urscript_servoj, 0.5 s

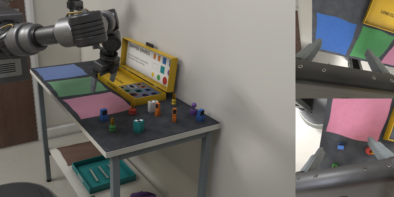R joints 127 68 -120 130 -67 24 41, 381 -335 954, -3 34 -94, 91 39 11, 110. L joints 139 30 -134 91 -74 40 140, 541 330 1093, 0 0 -100, 0 -100 0, 110. Torso joints 662. Base. Camera -215 -1605 1436, 50 78 -36, 85 -53 2
servoj([2.2150, 1.1801, -2.1005, 2.2718, -1.1685, 0.4200, 0.7157]) # right
rq_move(0) # right
servoj([2.4210, 0.5207, -2.3424, 1.5900, -1.2986, 0.7057, 2.4504]) # left
rq_move(0) # left
set_torso([0.662])
set_base([0.000, 0.000, 0.0000])

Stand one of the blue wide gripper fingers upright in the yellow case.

servoj([2.1968, 1.2500, -2.0925, 2.2895, -1.2050, 0.3945, 0.9872]) # right
set_base([0.000, 0.000, -0.0001])
